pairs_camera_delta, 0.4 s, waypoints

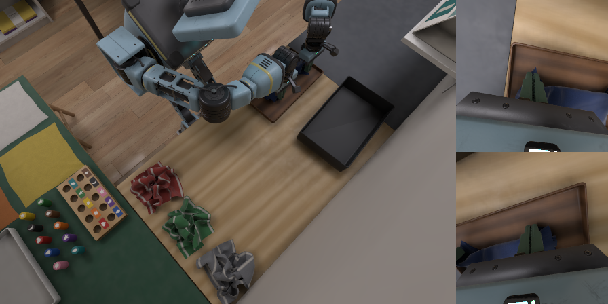R 220 -234 1106, 11 41 91, -74 64 -20, 2. L 346 -363 1152, 9 42 90, -72 66 -23, 3. Base. Camera 1004, 0 -33 -94

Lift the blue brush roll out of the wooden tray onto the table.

R: position x=+3 y=+5 z=-33 rotation rx=-0.1 ry=-0.4 rz=+0.1 grip=-2 | L: position x=+20 y=+1 z=-32 rotation rx=+0.1 ry=+0.0 rz=+0.0 grip=+1 | base forward=+0 left=+0 turn_left=+0.0
